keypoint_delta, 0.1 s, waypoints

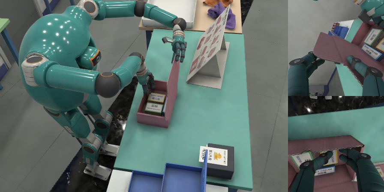R -34 1070 998, 24 96 11, 24 -17 96, 15, tips 0 -17 146, 12 15 147, -12 15 147. L 101 899 998, -13 25 -96, -26 92 28, 57, tips 0 37 145, 12 -37 146, -12 -37 146. Base. Camera 1139, -5 75 66, 100 6 0

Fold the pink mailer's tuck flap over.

R501499499498502498500500507t500500500i500500500m500501500 L489507504528498491490480500t500502500i500499500m500498500 B500500500
